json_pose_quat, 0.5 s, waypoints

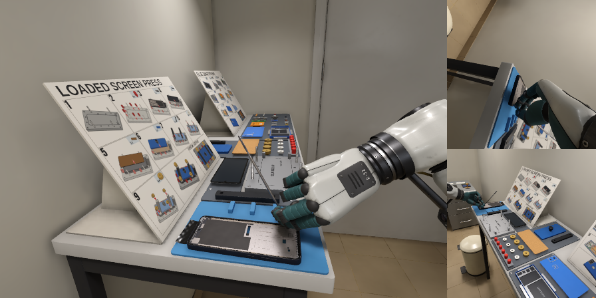R 484 -474 24, 18 -79 -59, 98 22 0, 0, tips 14 41 124, 23 53 125, 6 52 124, -10 43 56, -22 42 51. Base. Camera 731 -255 240, -51 -80 -31, -83 55 -6
{"arm": {"position": [0.484, -0.474, 0.024], "rotation": [0.354, 0.556, 0.696, -0.285], "gripper": 0.000, "thumb": [0.014, 0.041, 0.124], "index": [0.023, 0.053, 0.125], "middle": [0.006, 0.052, 0.124], "ring": [-0.010, 0.043, 0.056], "little": [-0.022, 0.042, 0.051]}, "base": [0.000, 0.000, 0.000]}

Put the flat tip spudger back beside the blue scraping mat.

{"arm": {"position": [0.485, -0.491, 0.045], "rotation": [0.251, 0.523, 0.775, -0.251], "thumb": [0.016, 0.056, 0.118], "index": [0.022, 0.045, 0.122], "middle": [0.005, 0.045, 0.120], "little": [-0.021, 0.041, 0.052]}}
